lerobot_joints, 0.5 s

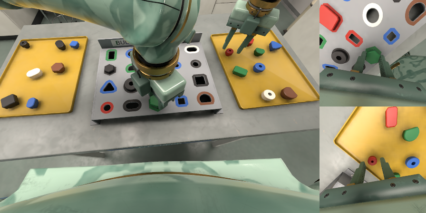R joints 113 51 -97 98 -119 107 40, 551 -272 41, 1 1 -100, -45 -89 -1, 40. L joints 116 12 -88 123 135 -107 88, 342 -2 71, 0 0 -100, -84 -55 0, 35. Torso joints 199. Base. Head -2 66. Camera 191 -2 357, 41 -2 -91, -4 -100 0
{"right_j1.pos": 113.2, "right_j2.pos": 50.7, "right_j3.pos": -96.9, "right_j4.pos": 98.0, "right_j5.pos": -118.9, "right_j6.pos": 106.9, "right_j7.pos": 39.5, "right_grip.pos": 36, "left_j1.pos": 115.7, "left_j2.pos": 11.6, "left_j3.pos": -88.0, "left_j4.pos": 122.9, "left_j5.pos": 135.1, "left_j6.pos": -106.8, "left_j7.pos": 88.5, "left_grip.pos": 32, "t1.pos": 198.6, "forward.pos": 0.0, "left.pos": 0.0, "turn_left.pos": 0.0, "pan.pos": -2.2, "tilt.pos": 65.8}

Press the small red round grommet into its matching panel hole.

{"right_j1.pos": 111.4, "right_j2.pos": 50.5, "right_j3.pos": -96.9, "right_j4.pos": 97.6, "right_j5.pos": -119.2, "right_j6.pos": 105.1, "right_j7.pos": 40.1, "right_grip.pos": 0, "left_j1.pos": 113.1, "left_j2.pos": 11.4, "left_j3.pos": -89.9, "left_j4.pos": 123.3, "left_j5.pos": 131.2, "left_j6.pos": -105.7, "left_j7.pos": 88.4, "left_grip.pos": 20, "t1.pos": 198.2, "forward.pos": 0.0, "left.pos": 0.0, "turn_left.pos": 0.0, "pan.pos": -2.2, "tilt.pos": 65.8}
